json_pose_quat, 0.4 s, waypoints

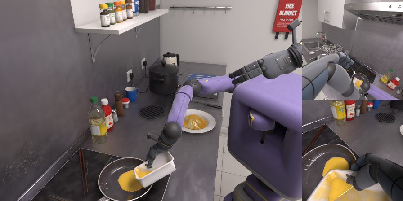R 672 -151 96, 57 26 -78, -28 -83 -48, 0, tips 17 32 105, 26 44 106, 7 44 106. L 459 76 553, 15 -77 -62, -97 -22 4, 83, tips 17 11 104, 26 -92 107, 7 -92 107. Camera 961 486 784, -38 -79 -47, -90 44 -2
{"right": {"position": [0.672, -0.151, 0.096], "rotation": [0.203, -0.919, 0.208, -0.265], "gripper": 0.000, "thumb": [0.017, 0.032, 0.105], "index": [0.026, 0.044, 0.106], "middle": [0.007, 0.044, 0.106]}, "left": {"position": [0.459, 0.076, 0.553], "rotation": [0.288, 0.708, -0.554, 0.329], "gripper": 0.083, "thumb": [0.017, 0.011, 0.104], "index": [0.026, -0.092, 0.107], "middle": [0.007, -0.092, 0.107]}}

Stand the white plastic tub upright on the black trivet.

{"right": {"position": [0.672, -0.151, 0.112], "rotation": [0.114, -0.914, 0.162, -0.354], "thumb": [0.023, 0.065, 0.086], "index": [0.026, 0.020, 0.089], "middle": [0.007, 0.030, 0.098]}}
